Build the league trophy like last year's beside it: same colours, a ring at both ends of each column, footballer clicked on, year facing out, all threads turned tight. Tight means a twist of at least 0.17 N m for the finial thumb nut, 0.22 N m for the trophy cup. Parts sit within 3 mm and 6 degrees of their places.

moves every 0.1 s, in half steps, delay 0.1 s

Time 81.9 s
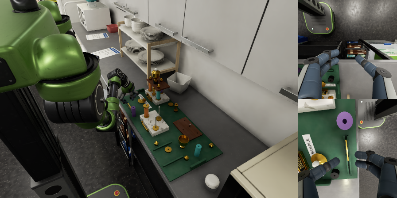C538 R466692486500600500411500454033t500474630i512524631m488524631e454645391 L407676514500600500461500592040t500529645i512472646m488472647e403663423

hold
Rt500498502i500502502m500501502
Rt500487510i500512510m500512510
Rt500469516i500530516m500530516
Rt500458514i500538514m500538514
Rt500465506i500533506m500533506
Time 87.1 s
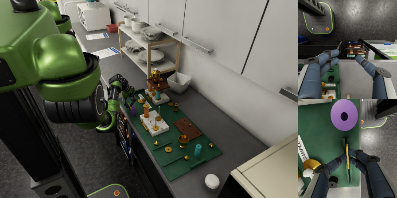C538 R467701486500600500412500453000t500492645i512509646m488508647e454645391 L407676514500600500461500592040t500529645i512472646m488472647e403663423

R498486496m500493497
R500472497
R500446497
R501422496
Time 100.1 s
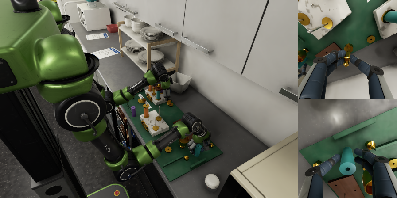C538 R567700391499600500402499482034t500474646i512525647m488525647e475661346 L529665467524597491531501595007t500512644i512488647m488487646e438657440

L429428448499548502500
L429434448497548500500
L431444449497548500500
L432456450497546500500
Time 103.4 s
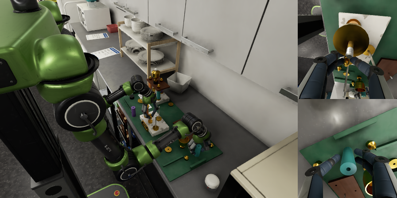C538 R567700392500600500402500482034t500474646i512525647m488525647e476661347 L503688446504596474589509545007t500512644i512488646m488487646e406663434

L497526500t500475486m500525486
L497522500t500473484i500525488m500523489
L497508500
L497496500
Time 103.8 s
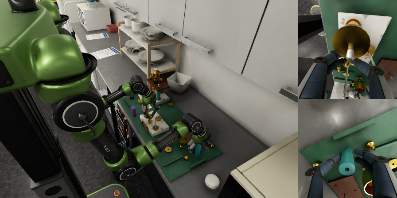C538 R566700391500600500402500482034t500474646i512525647m488525647e476661347 L503689446504596474589508545007t500512643i512488646m488487645e407663434

L497494500
hold
R496496499
hold
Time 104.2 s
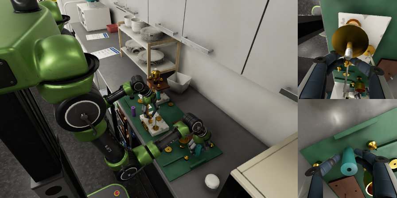C538 R567700392499600500402499482034t500474646i512525647m488525647e476661347 L503688446503596473589510545007t500512643i512488646m488487646e407664434

hold
hold
Rt500506500i500495500m500494500 Lt500485493i500513494m500513495
Lt500501500i500501500m500501500
Rt500506500i500495500 Lt500501500i500499500m500499500
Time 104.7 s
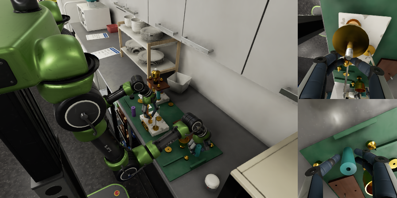C538 R567700392500600500402500482030t500476646i512523647m488523647e476661347 L503688446503596473589509545008t500512643i512488647m488487646e407663434

Rt500506500i500495500m500494500 Lt500502500i500497500m500497500
Rt500506500i500495500m500494500 L498498499
Rt500501500i500499500m500494500
Rt500503499i500497499m500498499
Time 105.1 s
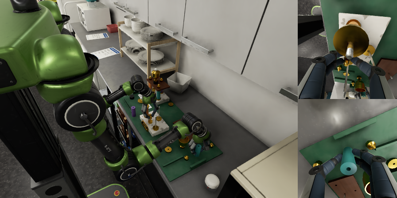C538 R567700392500600500402500482020t500481646i512519647m488517647e476661347 L503688446504596474589509545013t500515644i512485647m488484646e407663434

Rt500507497i500494498m500496498
Rt500512495i500492497m500494497
Rt500510497i500493498m500495498
R498492499t500508497m500494498 L497492500
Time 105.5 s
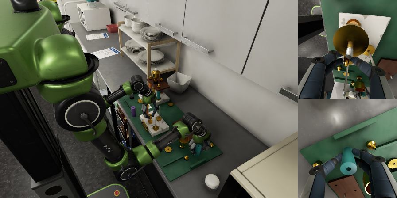C538 R567700392500600500402500482018t500482645i512519647m488517647e476661347 L503688446504596474589509545014t500515644i512485647m488484646e407663434

R498480499 L496482499
R494456501t500508497i500492497 L496458499500498500500
R489428505500498500500 L494432501
R474406516500496500500 L482412512504494501500
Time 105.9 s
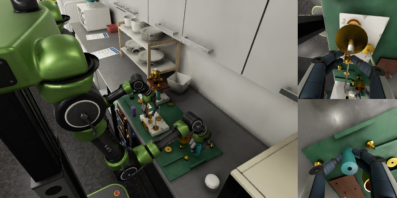C538 R566694392500600500402500482018t500483645i512519647m488517647e476660347 L503682446504596474588509546014t500515644i512485647m488484646e409663434

R453396533500494500500t500509497 L458406532510486502500t500501500i500497500m500499500
R431400550500492500500m500493498 L432418552519476504500t500502501
R412410563500492500500t500510496i500491497m500492497 L410440569523468506500t500503501i500498500
R401422572500492500500t500511496i500490497 L399474576526464508500t500503501m500499500
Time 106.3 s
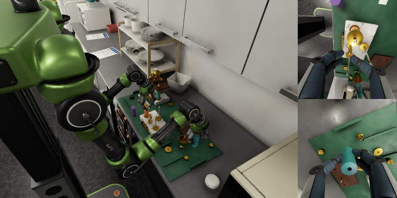C538 R559680397500600500402500478018t500483645i512519647m488517647e476660350 L496670452505598481584507554016t500516644i512482647m488483646e409663434

R393434577502492501500 L396506579526464511500t500502501
R391442580 L406540571525468510500
R391450580500494503500 L426572558520474509500
R390454581499492502500 L448582539514482508500
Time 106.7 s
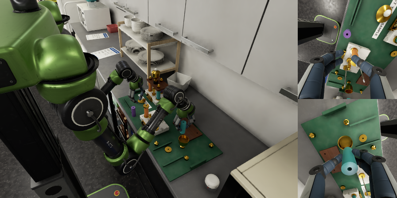C538 R542668410500600501403500475018t500483645i512519647m488517646e473660355 L480671465503600495572502570019t500519645i512482647m488482646e397663430

R387460582499492502500 L471574521
R388464580502492501500 L487550508
R389470579502492501500 L494526501
R405480566502492501500
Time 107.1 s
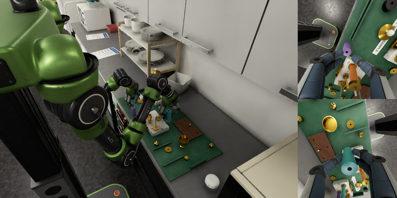C538 R521661426500600500405500470018t500483645i512519647m488517646e470659361 L475683469500600500567500574019t500519645i512482647m488482646e390662427

R430492548502492501500
R458500529
R479502512
hold
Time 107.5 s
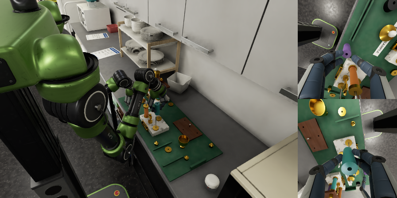C538 R512660433500600501406500467018t500483645i512519647m488517646e468658364 L475683469500600500567500574019t500519645i512482647m488482646e389662427

hold
hold
hold
hold
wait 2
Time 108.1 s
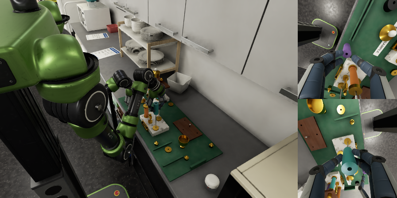C538 R511661433499600501406500466018t500483645i512519647m488517646e468658364 L475683469500600500567500574019t500519645i512482647m488482646e389662427

hold
R498500496 Lt500507500i500493500m500493500
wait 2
R500498497
hold
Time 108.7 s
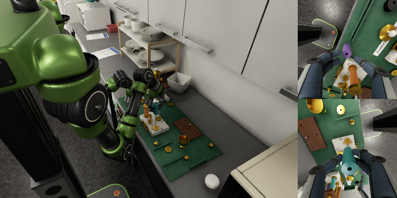C538 R511661433500600501406500466018t500483645i512519647m488517646e468658364 L475683469500600500567500574033t500526645i512475647m488475646e389662427

hold
R500506497497500500500 L500514497
R500520497493500503500 L500538497503498500500
R500530500492500504500 L500562497
R500530500 L500578497
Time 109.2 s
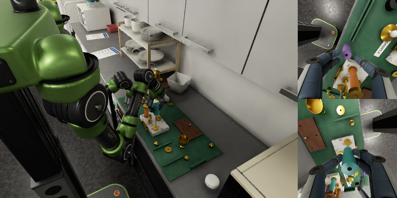C538 R512664433498600498406497466018t500483645i512519647m488517646e468658364 L475690469500600501567500574033t500526645i512475647m488475646e387662427

R498536499 L500574497
R500548497 L498558496
R498568496 L498536496
R498582496t500510497i500489496m500492497
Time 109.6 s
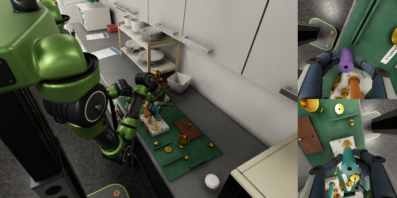C538 R512673433497600497406497466018t500483645i512519647m488517646e467659361 L475699469500600501567500575033t500526645i512475647m488475646e384661426

R498588496 L498506499
R500588497
R500578497
R500558497
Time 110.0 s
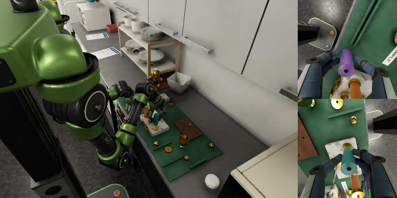C538 R512686433497600497406497466018t500483645i512519646m488516646e464661355 L475700469500600501567499575033t500526645i512475647m488475646e384661425

R500536497
hold
R500506497
hold
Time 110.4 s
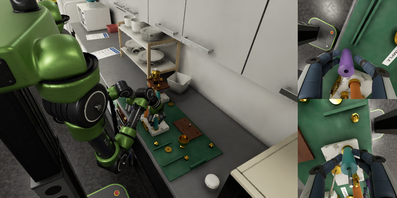C538 R512690433497600497406497466018t500483645i512519646m488516646e463661353 L475700469500600501567499575033t500526645i512475647m488475646e384661425

hold
hold
hold
L500498497
L501498496
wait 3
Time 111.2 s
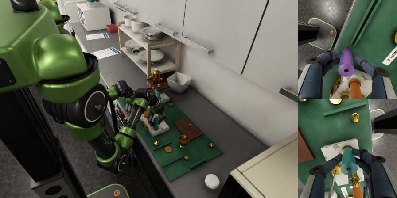C538 R512690433498600497406497466018t500483645i512519646m488516646e463661353 L475700469500600501567499575033t500526645i512475647m488475646e384661426

Rt500508498i500492498m500494498 Lt500496500i500505500m500504500
Rt500503499i500497499m500498499 Lt500495500m500505500
Rt500499500i500501500m500501500 Li500505500
Rt500498500i500502500m500502500 Lt500495500i500506500m500505500
Rt500497500i500503500m500503500 Lt500495500i500506500m500505500
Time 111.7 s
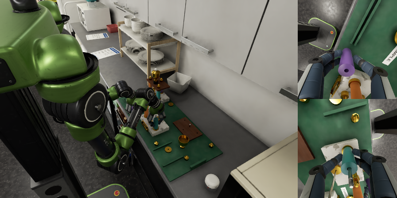C538 R512690433498600497406497466022t500481646i512521647m488518646e463661353 L475700469500600501567499575022t500520645i512481647m488481646e384661426

Rt500496500i500504500m500504500 Lt500495500i500502500m500505500
Rt500490500i500508500m500510500 Lt500501500i500500499m500505500
Rt500492500i500506500m500508500 Lt500498499i500504499m500501500
Lt500493497i500508497m500504498
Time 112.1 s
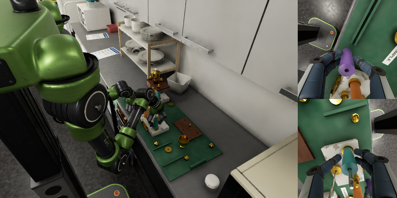C538 R512691432497600497406497466038t500472646i512527647m488527647e463661353 L475700469500600501567499575020t500520646i512482647m488483647e384661425

Lt500490497i500509498m500504498
R498496499 L498498499i500507498
R498486499 L498488499
R500472497 L498474499i500508497m500505498
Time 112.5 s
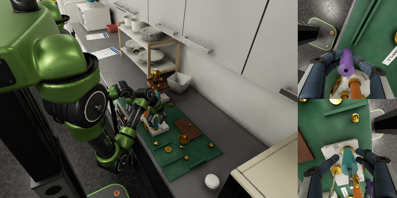C538 R512689433497600497406497466040t500471646i512528647m488528647e463661353 L475699469500600501567499575018t500518645i512482647m488483646e384661425

R500446497 L500448497m500506498
R500426493 L502422497500498500500i500509497
R509424462500506500500 L507398493
R523440426500514500500 L513382492
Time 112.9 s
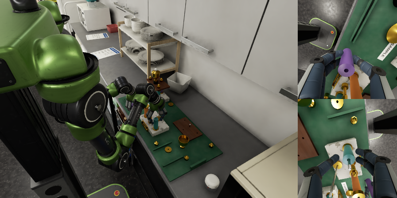C538 R513679430498600498405497468040t500471646i512528647m488528647e465661356 L476686469500600501566499575018t500518645i512482647m488484646e387662427

R533460394500522500500 L524376487500498500500t500491497m500506498
R540476377500526500500 L534376482500496500500t500490496i500510497m500507497
R542486370501528498500 L549384476500494500500
R542492370500528497500 L564394471499492502500
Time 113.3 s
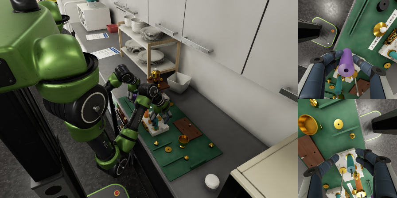C538 R519674410497600499402497482040t500471646i512528647m488528647e463662347 L482666466501600501564499577018t500518645i512482647m488484646e402663432

R540494369500528497500 L580412466499490502500
R539496371498528499500 L595432461500488500500
R540496369498528499500 L606458457500488500500
R539496371500528497500 L612480454500488500500
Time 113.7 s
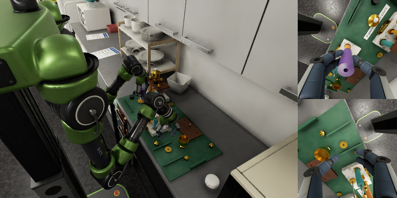C538 R527674389498600499400498498040t500471646i512528647m488528647e459663338 L498656460500600501559499581018t500518645i512482647m488484646e425661436

R540498372500528497500 L611506456500488500500
R540500372500528497500 L603522460501488498500
R540502372500528497500 L578530469501490498500
R539502371500526497500 L551528479
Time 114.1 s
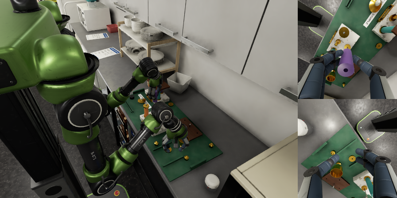C538 R533674370499600500401499513040t500471646i512528647m488528647e454663334 L514658454500600501554499584018t500518645i512482647m488484646e438657435

R538504375500526497500 L524518490
R534506385498524499500 L508508496
R527508409497520498500
R517510437497514498500
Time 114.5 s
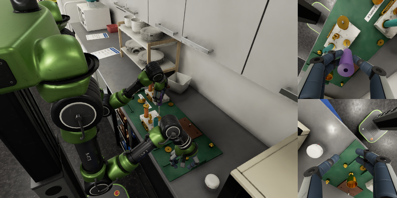C538 R539675351499600500404499526040t500471646i512528647m488528647e452663334 L517661453500600501553499585018t500518645i512482647m488484646e439657434

R510508465
hold
hold
hold
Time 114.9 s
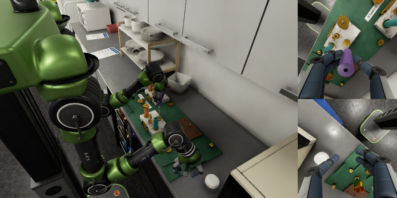C538 R541676346500600499404500529040t500471646i512528647m488528647e451663334 L517661453500600501553499585018t500518645i512482647m488484646e439657434

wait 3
R498498503
L496498502
hold
hold
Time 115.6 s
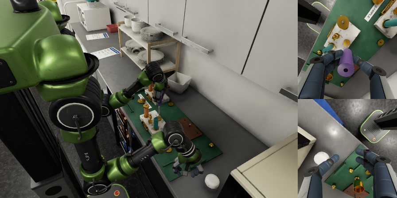C538 R541676347500600499404500529040t500471646i512528647m488528647e451663334 L517661453500600501553499585018t500518645i512482647m488484646e438657434

hold
hold
L497514500499498504500
L497526500497498508500
L497532500497500508500
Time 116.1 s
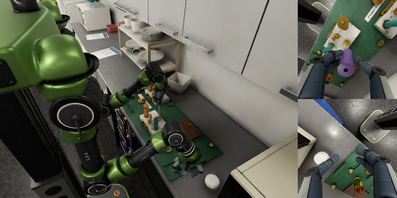C538 R541676346500600499404500529040t500471646i512528647m488528647e451663334 L517663453497600501553501585018t500518645i512482647m488484646e438657434

L497532500
L497542500499500502500
L497556500
L497574500
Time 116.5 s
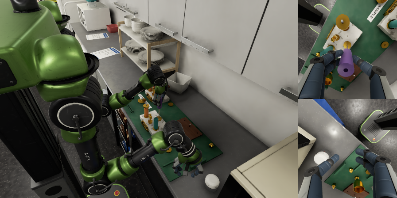C538 R541676347500600499404500529040t500471646i512528647m488528647e451663334 L517671453496600500553502585018t500518645i512482647m488484646e436658434

L497586500
L497590500
L497586500
L497568500
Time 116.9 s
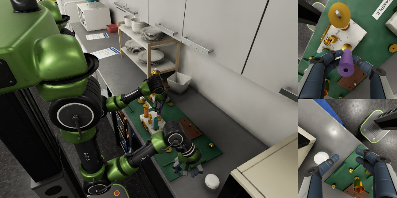C538 R541676347500600499404500529040t500471646i512528647m488528647e451663334 L517684453496600500553503585018t500518645i512482647m488484646e430660434

L497548500
hold
L496510499
hold
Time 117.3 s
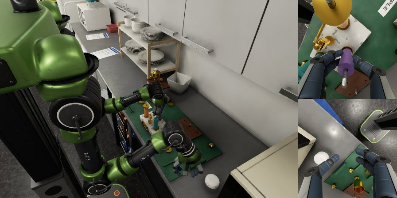C538 R541676347500600499404500529040t500471646i512528647m488528647e451663334 L517690453496600500553502585018t500518645i512482647m488484646e428661434

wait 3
Lt500495499i500506498m500504499
Lt500501500i500501500m500501500
Lt500502500i500498500m500498500
Lt500502500i500497500m500497500
Lt500502500i500497500m500497500
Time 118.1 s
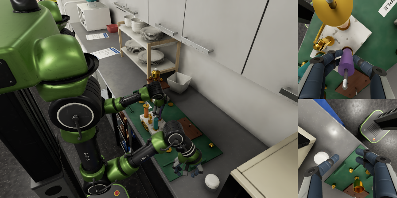C538 R541676346500600499404500529040t500471646i512528647m488528647e451663334 L517690453496600500553502585021t500520645i512481647m488482646e427661434

hold
Li500498500
Lt500501500m500498500
L498492499t500501500
L498482499
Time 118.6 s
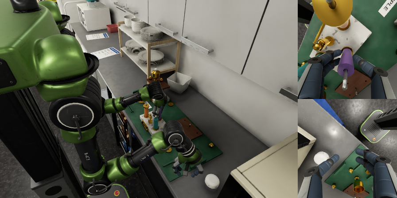C538 R541676347500600499404500529040t500471646i512528647m488528647e451663334 L517690453496600500553502585027t500522645i512478647m488479646e427661434

L500460500t500501500
L497434500
L499408504
L502390511500496500500
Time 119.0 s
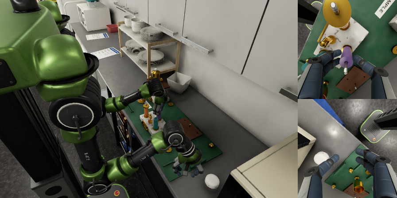C538 R541676347500600499404500529040t500471646i512528647m488528647e451663334 L517679453496600500553502585028t500523645i512478647m488479646e430660434

L516394533502490501500
L531416563502480501500
L546452591503472502500
L555488607504466501500
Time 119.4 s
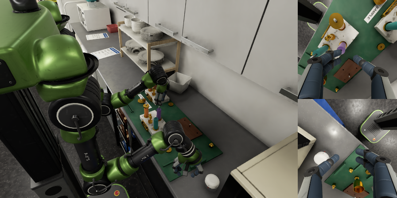C538 R541676346500600499404500529040t500471646i512528647m488528647e451663334 L523666464495600500543502590028t500523645i512478647m488478646e442655437

L556516612504464501500
L556534612506464502500
L553544610506466502500
L552554607507466500500
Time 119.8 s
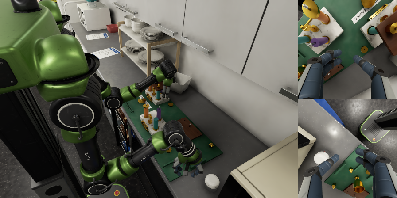C538 R541676347500600499404500529040t500471646i512528647m488528647e451663334 L531671480494600502526500597028t500523645i512478647m488478646e453649444

L549564598506468499500
L543578586506472499500
L531592563503480500500
L515606537
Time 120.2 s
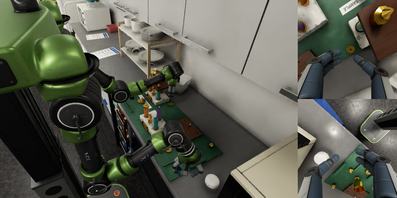C538 R541676347500600499404500529040t500471646i512528647m488528647e451663334 L539683495493600503509498600028t500523645i512478647m488478646e460643451

L505602513
L499582502
L497552498
L497526498
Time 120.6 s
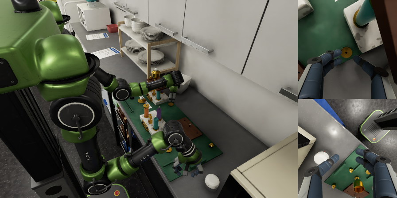C538 R541676347500600499404500529040t500471646i512528647m488528647e451663334 L540698497493600503507498600028t500523645i512478647m488478646e460643451

hold
hold
hold
hold
Lm500499501
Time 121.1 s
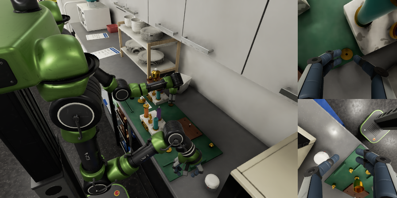C538 R541676347500600499404500529040t500471646i512528647m488528647e451663334 L540699497493600503507497600028t500523645i512478647m488478646e460643451

Lt500508503i500493502m500492503
Lt500524505i500476504m500476505
Lt500540503i500461502m500459502
Lt500540499i500460499m500458498
Lt500531496i500469495m500469495
